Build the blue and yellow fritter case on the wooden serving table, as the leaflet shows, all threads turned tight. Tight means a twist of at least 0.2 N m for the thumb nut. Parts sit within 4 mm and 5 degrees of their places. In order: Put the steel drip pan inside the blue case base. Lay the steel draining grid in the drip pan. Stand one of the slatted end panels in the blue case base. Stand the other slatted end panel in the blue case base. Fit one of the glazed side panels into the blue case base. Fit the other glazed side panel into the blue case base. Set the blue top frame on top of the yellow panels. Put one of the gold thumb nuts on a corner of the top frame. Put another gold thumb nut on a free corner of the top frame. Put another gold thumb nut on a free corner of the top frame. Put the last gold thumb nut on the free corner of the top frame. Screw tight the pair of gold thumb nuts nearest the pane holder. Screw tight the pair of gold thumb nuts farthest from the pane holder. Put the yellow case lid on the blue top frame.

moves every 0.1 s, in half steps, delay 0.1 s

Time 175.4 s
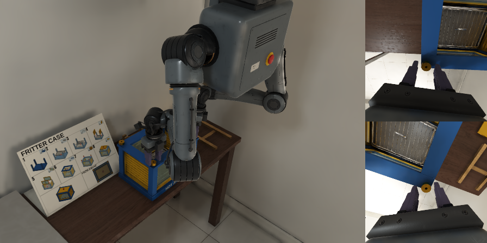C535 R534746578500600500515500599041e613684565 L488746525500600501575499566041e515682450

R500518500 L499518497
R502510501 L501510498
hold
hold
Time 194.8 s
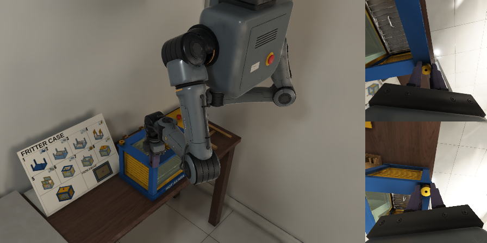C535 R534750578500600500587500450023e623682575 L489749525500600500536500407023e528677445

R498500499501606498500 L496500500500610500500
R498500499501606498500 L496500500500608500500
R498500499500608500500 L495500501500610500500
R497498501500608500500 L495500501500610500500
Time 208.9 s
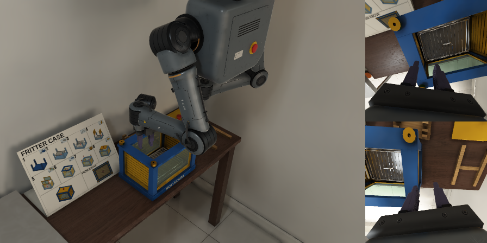C535 R523743601500600500545500589038e601684617 L477743548500600501592500539038e529680484

hold
hold
hold
hold
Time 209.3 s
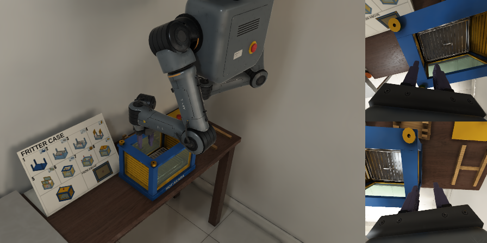C535 R523743600500600500545500589038e600684618 L477743547500600500592500539038e528680485

hold
R495512529500490500503e518504453 L483500497500482500500
R493528561500476500506 L465498492500462500500
R494538579500454500500 L464498491500446500500
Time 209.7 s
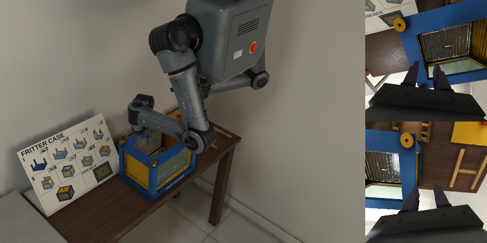C535 R523745605500600500540500592038e602684614 L475743547500600500588500548038e528681486

R492544595502430501509 L465498492500434500500
R494548600502418501500 L464498494500426500500
R496548601502416501503 L464498494500422500500
R494548604502414501500 L463498493499422502500
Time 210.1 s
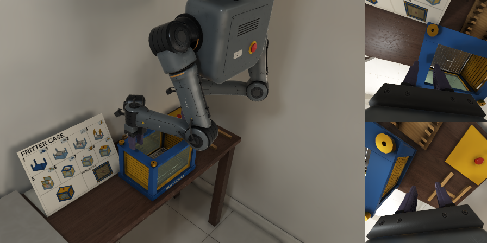C535 R521754625500600500488500599050e599686590 L467742545501600501552499586038e531681491

R492548603502414501500 L463500493499422502500
R492546603500414500500 L464500491500422500500
R492546603500414500500 L465498492500422500500
R492546603502416501500 L464498495500422500500
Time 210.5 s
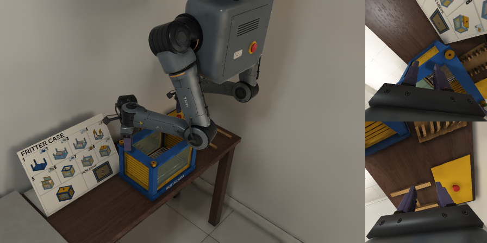C535 R520765648501600499430501571050e585688588 L459742543500600501493499600038e530682494

R491546601502416501500 L463498493499422502500
R493546602502416501500e467498594 L465498492499422502500
R491544601499420502500e468490606 L465498492500422500500
R495538587499444502500 L464500494500422500500
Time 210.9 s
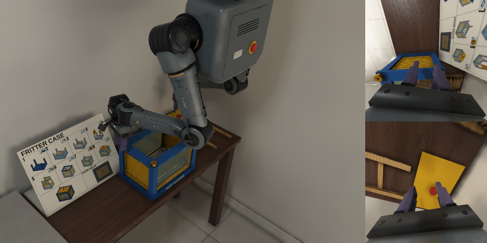C535 R518776671501600500401501514050e576688605 L451742541500600500437500577038e527683495

R495528566500470500500 L464500494500422500500
R497518533500488500500 L465498489498424499500
L464498491498428499500
R502500501 L464498491499442502500
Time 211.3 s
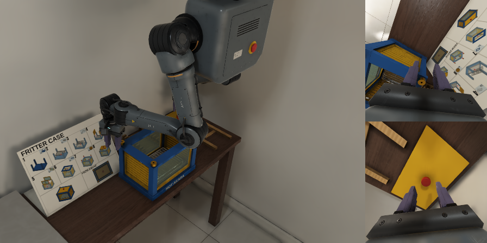C535 R517781683500600500400500493050e569685622 L443741540500600500404500528038e523685498

L465500492499458502500
L477500496500478500500
L494500499500494500500
hold
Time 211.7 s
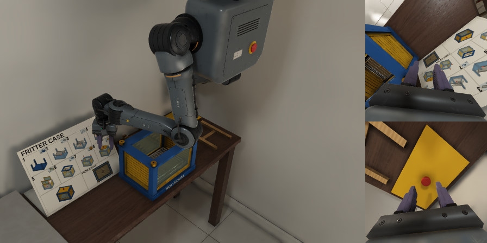C535 R517781683500600500400500493050e570685622 L437741539500600500400500502038e518686499

hold
hold
hold
R499520497
R500540496
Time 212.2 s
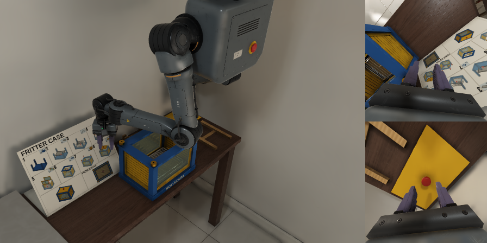C535 R517781683500600500400500493050e570685622 L437741539500600500400500502038e518686499

R498548499
R498548499
R498540499
R501530498500500500474
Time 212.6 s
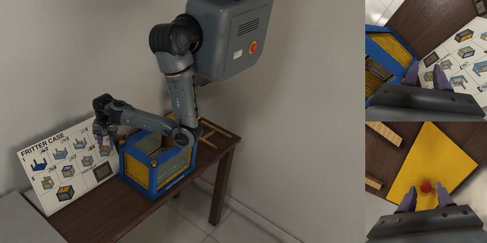C535 R517791682500600500400500493050e564683627 L437741539500600500400500502038e518686499

R502518501
R499510502
R500504500
hold
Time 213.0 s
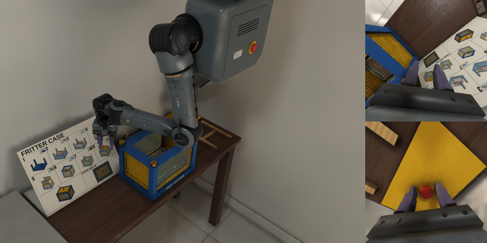C535 R517796682500600500400500493050e560680631 L437741539500600500400500502038e518686499

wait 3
R500500500500500500492
hold
hold
R500474500
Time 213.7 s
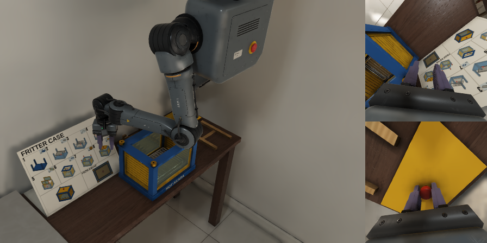C535 R517796682500600500400500493029e560680631 L437741539500600500400500502038e518686499

R498444499
R500414500
R500390500
R498380496
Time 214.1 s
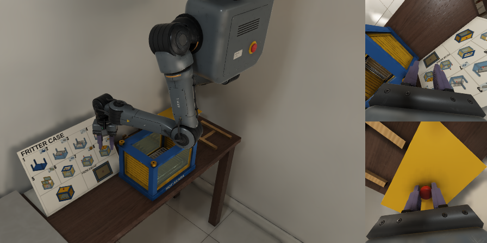C535 R517781682500600500400500493029e568685623 L437741538500600500400500502038e518686499

R496382486
R492384470
R489392455
R485406434
